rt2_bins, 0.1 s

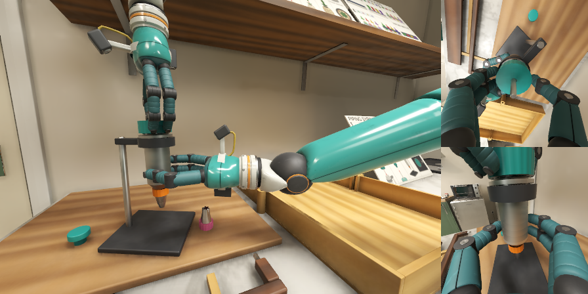R 498 45 142, 28 96 -1, 96 -28 0, 38, tips 0 -28 146, 12 28 146, -12 28 147. L 501 51 230, -1 0 -100, 91 41 -1, 50, tips 0 34 145, 12 -34 147, -12 -33 146. Base. Head -10 8. Camera 199 -16 226, 98 -17 -14, -17 -99 0

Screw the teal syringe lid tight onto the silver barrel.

0 128 128 128 128 128 128 207 128 128 128 128 128 128 128 128 128 128 128 128 127 128 127 146 128 129 128 128 127 128 128 127 128 128 128 128 128 128
